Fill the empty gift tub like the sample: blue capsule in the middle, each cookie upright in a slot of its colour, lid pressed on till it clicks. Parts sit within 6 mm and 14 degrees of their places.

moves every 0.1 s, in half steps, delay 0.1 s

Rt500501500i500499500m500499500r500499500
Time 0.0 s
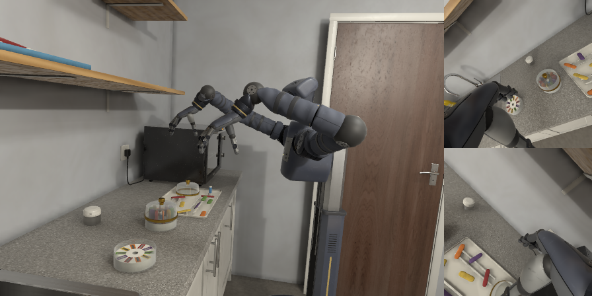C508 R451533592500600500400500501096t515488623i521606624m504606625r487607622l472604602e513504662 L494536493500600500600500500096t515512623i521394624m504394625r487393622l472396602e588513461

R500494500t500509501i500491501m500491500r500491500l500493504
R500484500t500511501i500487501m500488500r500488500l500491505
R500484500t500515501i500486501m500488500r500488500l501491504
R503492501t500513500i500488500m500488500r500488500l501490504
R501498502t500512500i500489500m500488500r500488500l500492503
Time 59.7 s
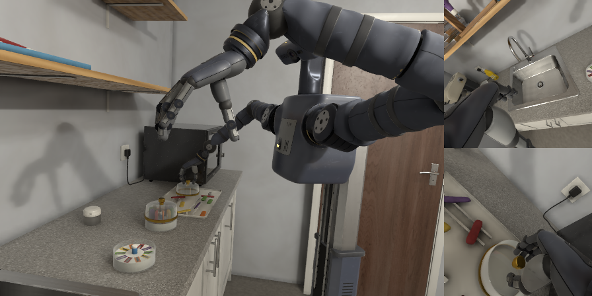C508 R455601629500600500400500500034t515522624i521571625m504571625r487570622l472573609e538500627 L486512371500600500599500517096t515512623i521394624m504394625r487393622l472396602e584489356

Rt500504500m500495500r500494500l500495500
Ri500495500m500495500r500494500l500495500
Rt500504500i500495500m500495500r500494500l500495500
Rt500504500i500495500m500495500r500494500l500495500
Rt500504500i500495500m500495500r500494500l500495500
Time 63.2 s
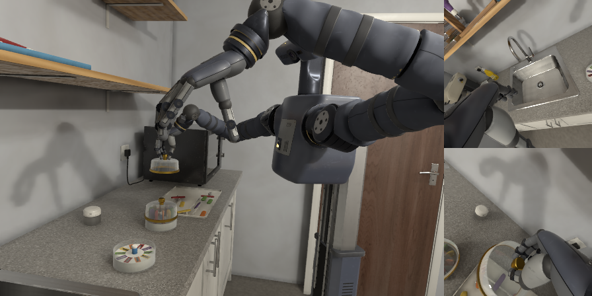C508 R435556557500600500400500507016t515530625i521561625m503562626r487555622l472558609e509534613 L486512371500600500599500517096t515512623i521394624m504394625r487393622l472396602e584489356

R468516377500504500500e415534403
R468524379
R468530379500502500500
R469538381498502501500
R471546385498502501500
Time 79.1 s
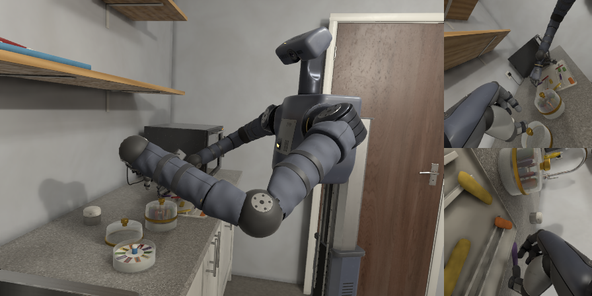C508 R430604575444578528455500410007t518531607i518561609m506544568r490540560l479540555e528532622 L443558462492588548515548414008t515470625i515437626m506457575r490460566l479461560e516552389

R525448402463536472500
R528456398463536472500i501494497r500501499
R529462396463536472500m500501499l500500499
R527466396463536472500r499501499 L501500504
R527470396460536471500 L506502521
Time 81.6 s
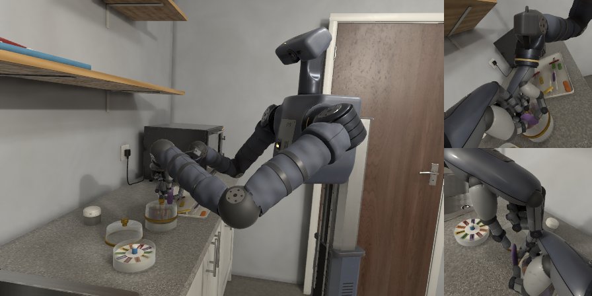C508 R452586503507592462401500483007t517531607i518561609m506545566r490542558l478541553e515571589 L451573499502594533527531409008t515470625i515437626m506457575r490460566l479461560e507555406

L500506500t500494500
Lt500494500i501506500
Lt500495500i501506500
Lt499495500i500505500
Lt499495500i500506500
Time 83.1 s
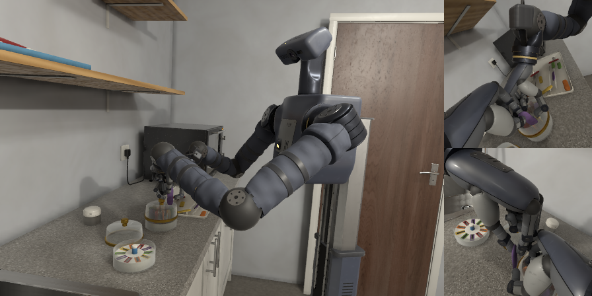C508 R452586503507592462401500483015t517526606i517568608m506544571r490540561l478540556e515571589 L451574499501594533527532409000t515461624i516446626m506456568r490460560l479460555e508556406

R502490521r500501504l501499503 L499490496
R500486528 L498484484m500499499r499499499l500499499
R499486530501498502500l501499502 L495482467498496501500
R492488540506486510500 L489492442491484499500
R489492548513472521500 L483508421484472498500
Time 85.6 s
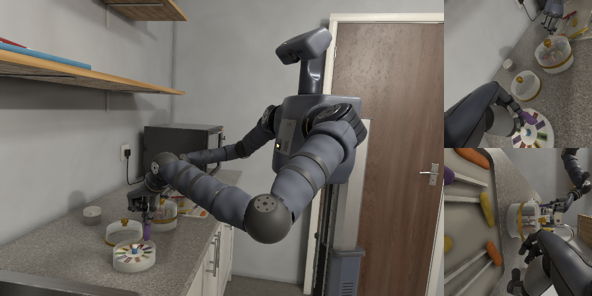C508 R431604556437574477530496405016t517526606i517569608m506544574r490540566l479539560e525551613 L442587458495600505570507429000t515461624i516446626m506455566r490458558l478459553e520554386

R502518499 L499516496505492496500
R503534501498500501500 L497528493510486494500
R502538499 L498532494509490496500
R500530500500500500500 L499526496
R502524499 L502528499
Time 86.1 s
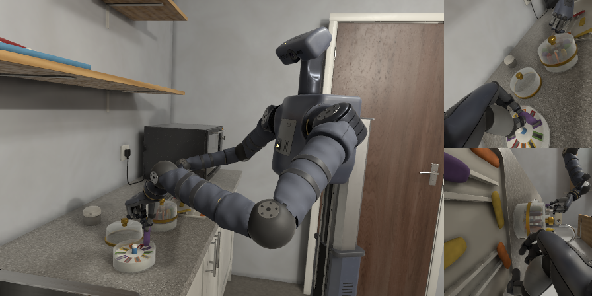C508 R431610556437574477530495405016t517526606i517569608m506544574r490540566l479539560e525554611 L442593457497599510575509434000t515461624i516446626m506455566r490458558l478459553e522556386

R502518499 L502530499500500500500
R500514500 L500528500
R500510500t500504500i500496500 L500522500t500495499i501506499
Rt501505500i501495500 L500512500t500498500i500502500
Ri501495500 Lt500501500i500499500
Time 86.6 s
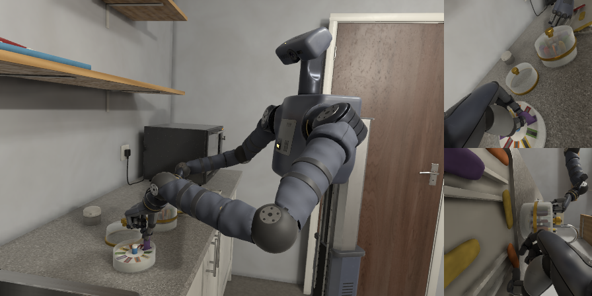C508 R432614556437574477530496405013t517527606i517567608m506544574r490540566l479539560e525557609 L442599457497599510575509434000t515461624i516446626m506455566r490458558l478459553e523559387

Ri500495500 Lt501502499i500498499
Ri500495500 Li500496499
Rt500501500i501495500 Li499495500
Rt499499500i500499499
Rt500501499i501498498m500500499r500500499l500500499 Lm500500501r500500501l500500501
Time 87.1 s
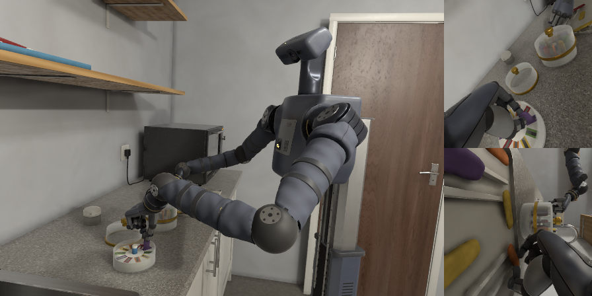C508 R432614556437574477530496405007t518530606i518561609m506544574r490540566l479539560e525557609 L442599457497599510575509434000t515464624i516444626m506455566r490458558l478459553e523559387

Rt500503498i500497498m500500497r500500497l500500497 L500498500t500500501m500501503r500500502l501502503
R500494500 L500490500m500501505l500502503
R500486500i500496499m500500497r500500497 L500480500m500499504r500500502l500501502
R500476500t500502499m500500497r500500497l501501498 L500466500m500499503r500500502l500500502
R502468499i501495498m500500497l501501498 L502456499t500503500i500497500m500500502
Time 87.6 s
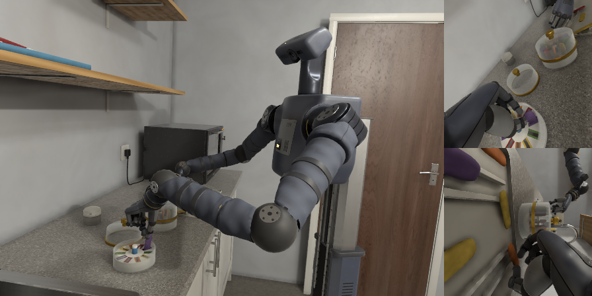C508 R432612556437574477530496405007t518531606i518562609m506544570r490540562l479539556e525556610 L442595457497599510575509434000t515464625i516443626m506455571r490458561l478460556e523558387

R502460495498506494500m500500497r500500497l500501498 L501454504502502499500t499506500i499494500m500500502r500500502l501500502
R504454490494514490500e499470520 L504458509503506501500t500506500r500500502
R508444473487530477500m500500497r499501498l500500498e502460525 L506458521507514506500m500500502r500500502l500500502
R513440458480544467500e502456525 L510460530512520508500
R515444446479548463500 L512462534512522508500m500501501r500501501l500500501
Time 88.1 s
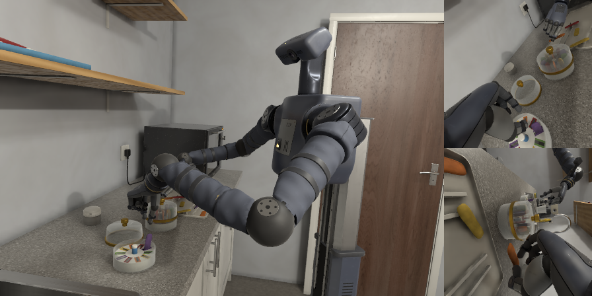C508 R433600552443580482513486402007t518531606i518561609m506544566r490541559l479540554e525549614 L443585461495599514570513430009t515470625i515437626m506455574r490458564l478460559e521555386

R518452443479548465500r500501499l500501499 L512466534512522508500r500501501
R518460443480546467500 L510470537512520508500
R518466443480544467500 L510474537509518507500r500501501
R520470442479542465500e491516489 L513474538509518507500
R522472437479546465500e497550475 L512474540510520509500
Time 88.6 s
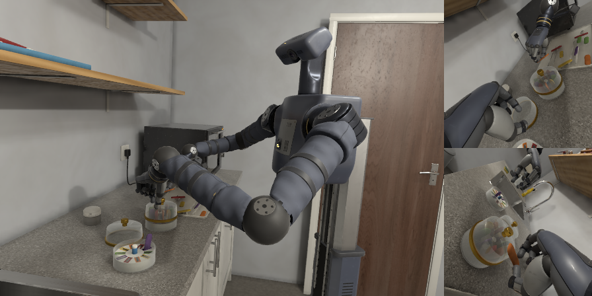C508 R439588535467593486461472412006t518531606i518561609m507544565r490542558l478541553e522542616 L446575472492596526552527419009t515470625i515437626m506456574r490460566l478460559e519555388

R523476435479550463500e494564464 L513476542512522508500e488500513
R522478433478552461500e486566454 L513474544512522508500
R522480431478554461500 L513474544512522508500
R524484430478554461500 L514476546512522508500
R524488430478552461500 L512478547513522510500
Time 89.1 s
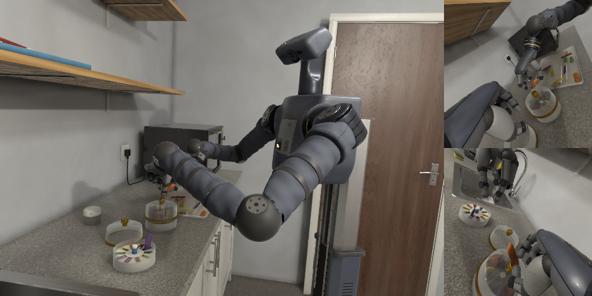C508 R446583519489597478421478443006t518531606i518561609m507544565r490542558l478541553e520556607 L449569483491592537534538414009t515470625i515437626m506456574r490460566l478460559e516555392

R523498435479548463500 L513480544512522508500
R520508442483542468500 L512482540511520506500
R516516459488534475500 L509486533509514505500
R510520477491524482500 L506492521506510504500
R504514490494512491500 L504496511
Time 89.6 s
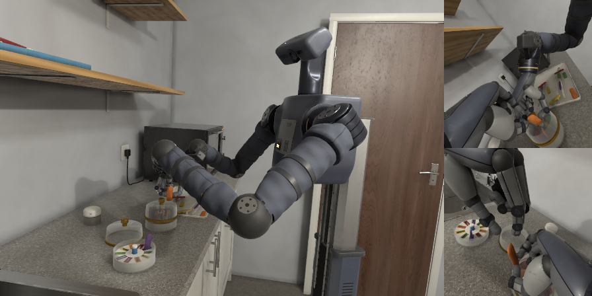C508 R452585503505593463402498480006t518531606i518561609m507544565r490542558l478541553e516571589 L452564494492588547517548414009t515470625i515437626m506456574r490460566l478460559e513558399

hold
hold
hold
L501524502499488498500
L500546504498480494500
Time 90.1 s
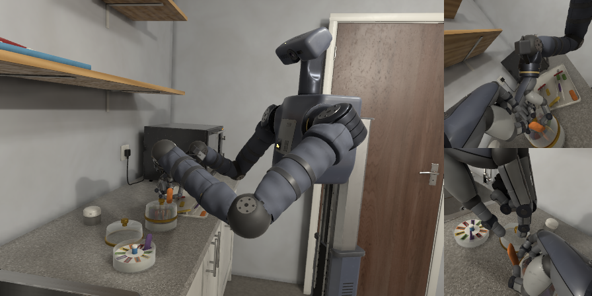C508 R452586503506592461401500483006t518531606i518561609m507544565r490542558l478541553e516573587 L453564495492588548516548414009t515470625i515437626m506456574r490460566l478460559e512558400

L500544506499484496500
L499530509
L499520509
L499514507t500495500i501506500
Lt500494500i501507500
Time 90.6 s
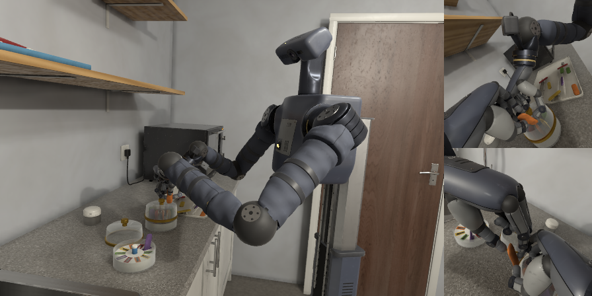C508 R452586503506592461401500483006t518531606i518561609m507544565r490542558l478541553e516573587 L452574497489588546525547415008t515470625i515437626m506456574r490460566l478460559e516562400

Lt500494500i501507500
Lt500495500i501507500
Lt500495500i501506500
L500500500t500495500
Lt500497499i501505499
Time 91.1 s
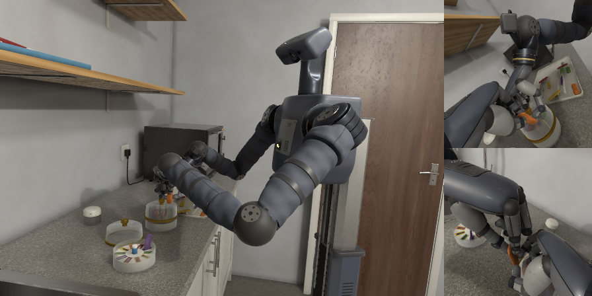C508 R452586503506592461401499483006t518531606i518561609m507544565r490542558l478541553e516573587 L452574497489588546525547415000t515463625i517446626m506456574r490460566l478460559e516562401

Lt500493497i501507497m500500498r500500498l501500499
Rt500501499i500496498 Lt501492497m500500497r500500497l501500497
Ri500499500 Lt500490497i501509497m500500497
Rt500499500i500501500 Lt500491498m500500497r500500497
Rt500497501i500502500 Lm500500497r500500497l500500498
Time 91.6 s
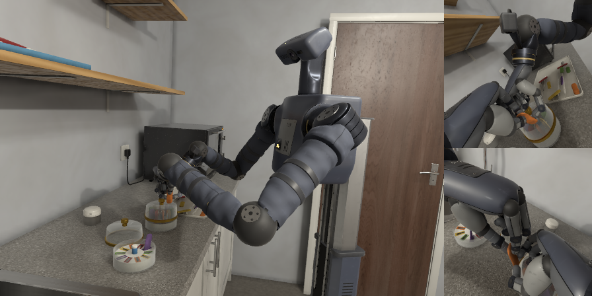C508 R452586503506592461401499483007t518531606i518561609m507544565r490542558l478541553e516573587 L452574497489588546525547415000t515461624i516447626m506456571r490460563l479460557e516562401

Rt500496500i500504500
Rt499495501i499506500m500500502r500500502l500499501 Lt501492497m500500497r500499497l500499498
Rt499497499i499505499m500500505r500498503l500499504
Rm500500506r500497504
R499498503m500500506r500498503 Lm500500498r500499499l500499499
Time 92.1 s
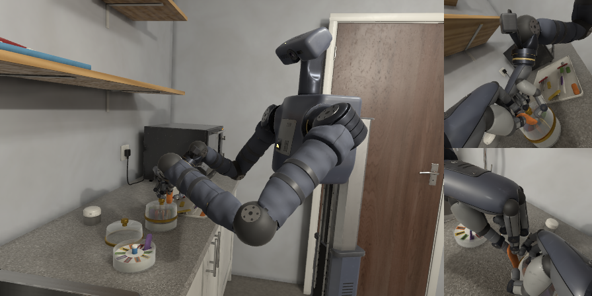C508 R452586503506592461401500483015t517526607i517568608m507544569r490540560l478540555e516573587 L452574497489588546525547415000t515462625i516447626m506456567r490459559l478459554e516562401

R498494512r500500502l500500502 L499496498
R498492522m500500503r500500502 L500492496
R502494538r500500502l500500502 L501488493
R506496553504502499500r500500502 L500486489499498498500
R514500572517506500500r500501502l501499502 L495484483499490496500
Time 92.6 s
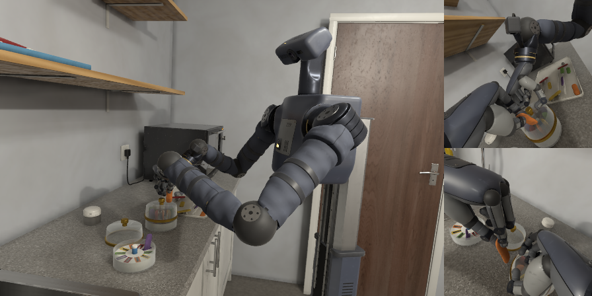C508 R452585509506592462401500484015t517526606i517568608m506544574r490539564l478540558e518571591 L452572496489588546525547415000t515462625i516447626m506456565r490459559l478459553e516562400

R521508584534510499500 L491486473498478494500
R527514593546514501500 L485490463496460491500
R530518596550514501500 L481494458493446488500
R533522597549514499500 L480498456492442486500t502491498r500499499
R531524599549516499500 L479500459492440486500
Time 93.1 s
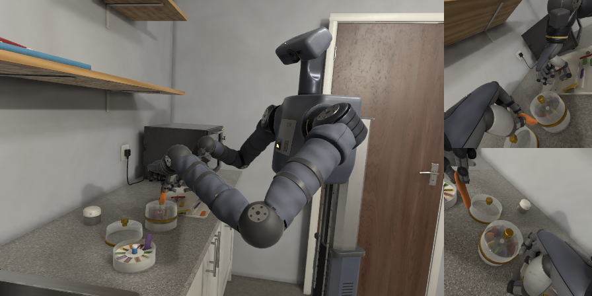C508 R458588534503600495400503495015t517526606i517568608m506544574r490540566l479539560e522563603 L448570487482591537555540427000t515462625i516447626m506456565r490459559l478459553e518560394

R533528599550516501500 L475504460492440486500
R533530599552516501500 L474504461494440485500
R533534597551516499500 L475508460493440483500
R534534594549516499500 L474510461491438484500
R531536589548514500500 L474512461490438485500
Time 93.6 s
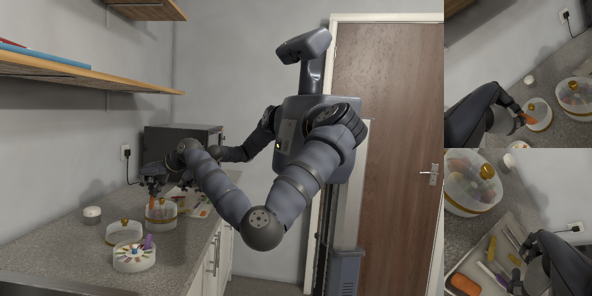C508 R467596562506592539401501511015t517526606i517568608m506544574r490540566l479539560e528555611 L442571475480596521591526467000t515462625i516447626m506456565r490458558l478459553e519564398

R528536581543512500500 L474512461491440484500
R521534563535510501500 L474514463491440484500
R515530542526508500500 L472516464491440484500
R508518520514504498500 L475516465490444487500
L477516468491450489500
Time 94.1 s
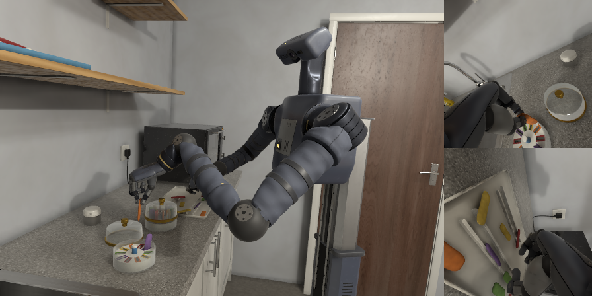C508 R473604580511575566402496520015t517526606i517568608m506544574r490540566l479539560e532554613 L435575464487599504597512520000t515462625i516447626m506456565r490458558l478459553e513564409

L483516479494460490500
L490516487496470491500e482488525
L497510493498484494500
L499502496497494499500
hold
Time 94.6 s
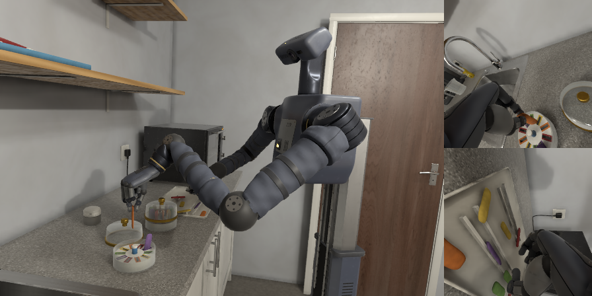C508 R473604581511574566402496520015t517526606i517568608m506544574r490540566l479539560e532555613 L432579459494600497589507546000t515462625i516447626m506456565r490458558l478459553e508562417

hold
R504492516 L500524500502490499500
R508486536501498502500 L500548500504482500500
R513486559e514422546 L501560502
R518492577500498500500 L500554500500496500500
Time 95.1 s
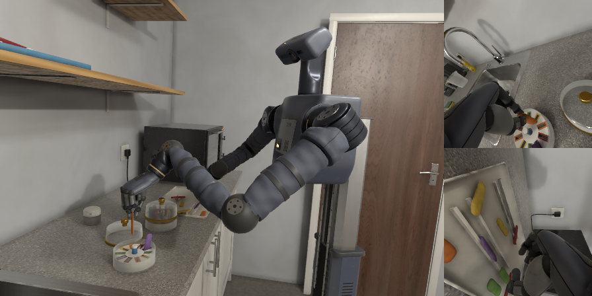C508 R475602586510574567402495519015t517526606i517568608m506544574r490540566l479539560e533550616 L431585459494600498585506553000t515462625i516447626m506456565r490458558l478459553e509564419

R519498585500496500500 L501544497
R518504581 L502532499
R514512566500498500500 L500528500
R509516544500498500500 L500530500
R505510522 L500528500
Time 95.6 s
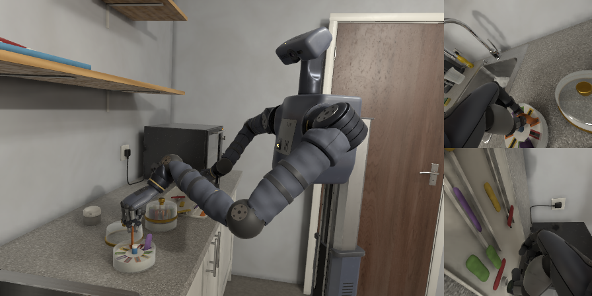C508 R479603606508574567402495517015t517526606i517568608m506544574r490540566l479539560e536523626 L432596459494600497584506554000t515462625i516447626m506456565r490458558l478459553e513567420

R503502507 L499522498t502493498i501506498
L499512498t500498499i500502499
Lt500501500i500499500
Lt500502500i500498500
Lt500503500i500497500
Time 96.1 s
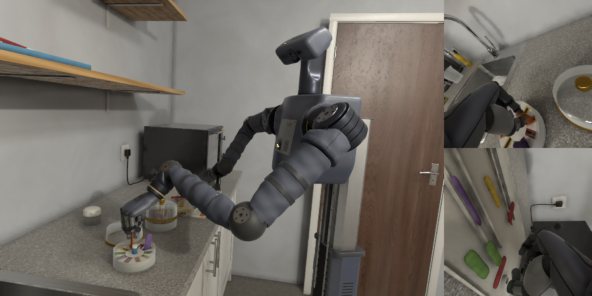C508 R479604608508574567401495516015t517526606i517568608m506544574r490540566l479539560e535520626 L431600459494600497584506554000t515463625i516446626m506456565r490458558l478459553e514569420

Lt500504500i499496500
Li499496500
Lt500500499m500500504r500500502l500500502
L500498500i500499500m500500505l501502505
L500490500t500498500m500500503r500503504
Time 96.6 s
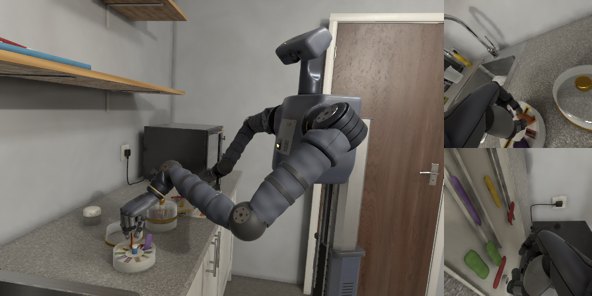C508 R479604608508574567401495516015t517526606i517568608m506544574r490540566l479539560e535520626 L431600459494600497584506554002t515466625i516441626m506456567r490458559l478459554e514569420

L500480500t500499500m500500502r500502504l500501502
L500466500m500500502r500502504l500500502
L500456500t500503500i499497500r500500502
L502460499501506502500t500505500i499495499m500500502r500500502e490486487
L504468500501516504500t500505500m500500502r500500502
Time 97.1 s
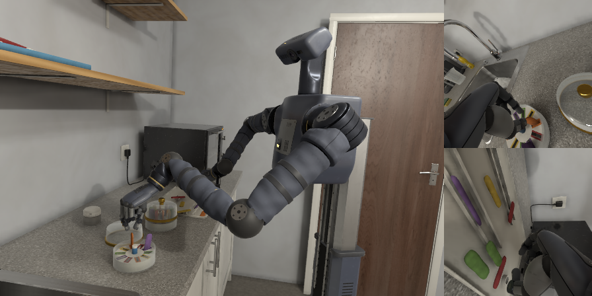C508 R479604608508574567401495516015t517526606i517568608m506544574r490540566l479539560e535520626 L431592459494600498584506553003t515466624i515440626m506456571r490460564l478460559e512567420

L506470498504534509500m500500502l500501501
L508466499505550513500m500500502
L510466498506558515500
L510466498508560514500
L512466497508560514500
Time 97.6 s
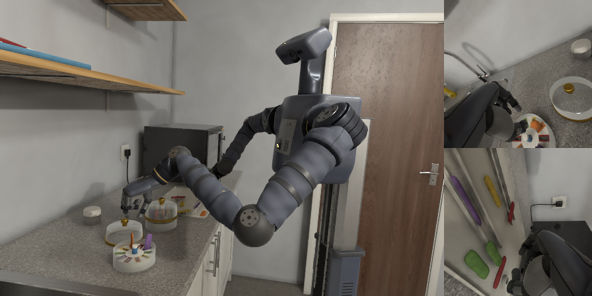C508 R479604607508574567401495516015t517526606i517568608m506544574r490540566l479539560e535520626 L433583460485599506598514517008t515470624i515437625m507456574r490460566l478461560e516566407

L513466499506560515500e527478427
L513466499507560517500
L513466499508562514500
L513466499508562514500
L513468499508560514500
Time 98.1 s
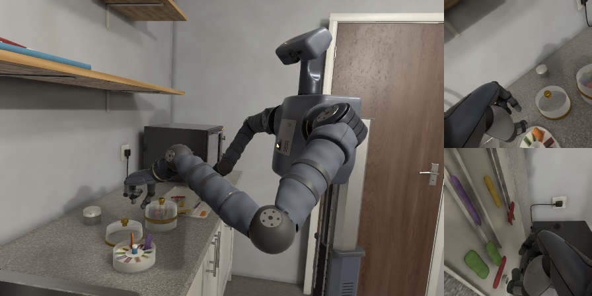C508 R479604608508574567401495516015t517526606i517568608m506544574r490540566l479539560e535520626 L436573460479595524586529458009t515470624i515437625m507456574r490460566l478461560e523558386

L513468499508560514500
L510468498508560514500
L511468500508560514500
L511468500508560514500
L512468502508558514500
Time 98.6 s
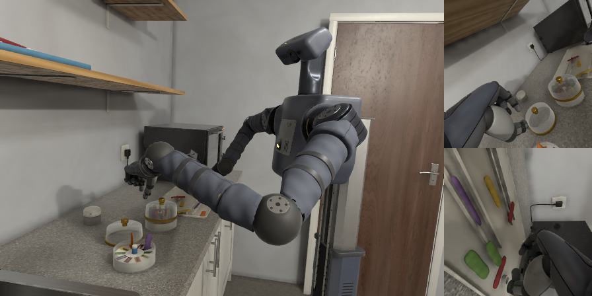C508 R479604608508574567401495516015t517526606i517568608m506544574r490540566l479539560e535520626 L440565461483591539552541425009t515470624i515437625m507456574r490460566l478461560e523552381

L512472502505552513500
L510478503504542511500
L508484503503532507500
L504492500501518504500
L502496499
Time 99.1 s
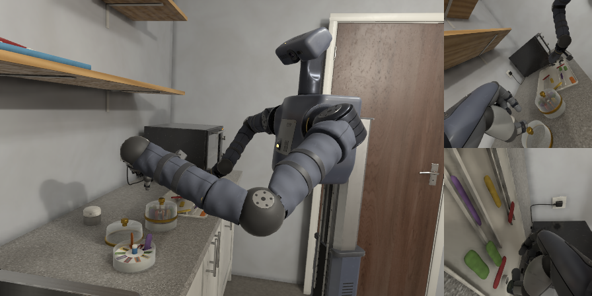C508 R479604608508574567401495516015t517526606i517568608m506544574r490540566l479539560e535520626 L442559462492588548515548414009t515470624i515437625m507456574r490460566l478461560e516551387

hold
hold
R499526498
R499548498
R500546500
R500532500
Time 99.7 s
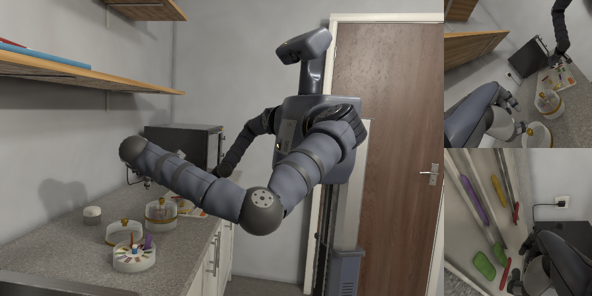C508 R479609607508574567401496517015t517526606i517568608m506544574r490540566l479539560e537526626 L443558461492587548514549414009t515470624i515437625m507456574r490460566l478461560e516550387

R500522500498500501500
R499514498t501504500i501496500
Ri501495500
Ri501495500
Rt500502500i500495500
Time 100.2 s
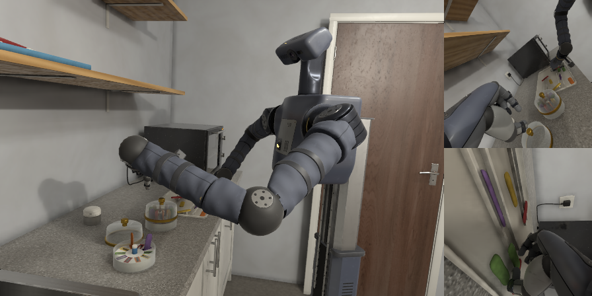C508 R479615607508574566401495517011t518528606i518565608m506544574r490540566l479539560e538531625 L443558461492587548514548414009t515470624i515437625m507456574r490460566l478461560e516550387

Rt500502500i500495500
Rt500502500i501495500
Rt500499500i500499499
Rt500502499i500497498m500500498r500501498l500500498
Rm500500497r500500497
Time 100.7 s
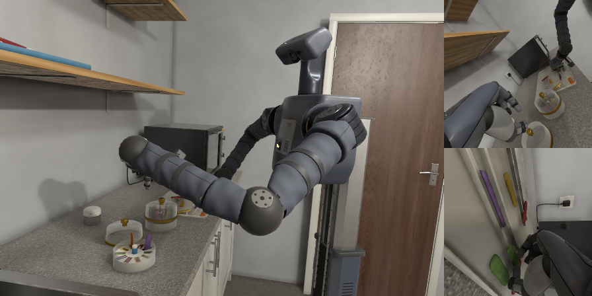C508 R479614607508574566401495517008t517530607i518561609m507544574r490540566l479539560e538531625 L443558461492587548514548414009t515470624i515437625m507456574r490460566l478461560e516550387

R500496500t501504498i501496498m500500497l501500497
R500488500t500503498m500500497r500500497
R500476500m500500497r500500497l501500498
R499468498m500500497r500500497l500500498
R495462478497498499500m500500497r500501497l500500498
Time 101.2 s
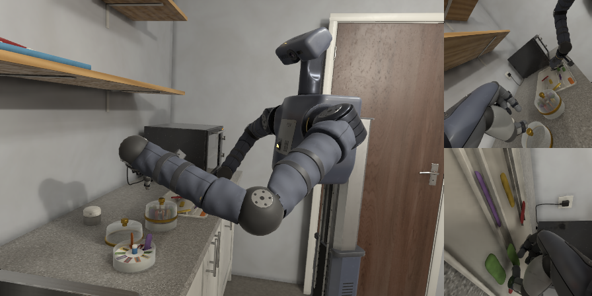C508 R479612607508574566401495517007t518531607i518562608m507544570r490540562l479539556e537529625 L443558462492587548514548414009t515470624i515437625m507456574r490460566l478461560e516550387

R488460455491498499500
R482460428480494499500m500500498l500501498
R475462406470492499500
R473466396465490499500r499501499
R473470395465490499500
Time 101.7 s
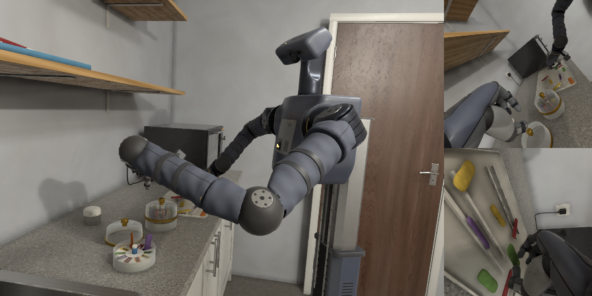C508 R475602592506583556401498513007t518531607i518562608m507544566r490541559l479540553e535527625 L443558462492587548514548414009t515470624i515437625m507456574r490460566l478461560e516550387

R471472395465490499500
R471474395465490499500e479550480
R473476395462490498500e476552473
R473478395462490498500e474558467
R471480395465490499500
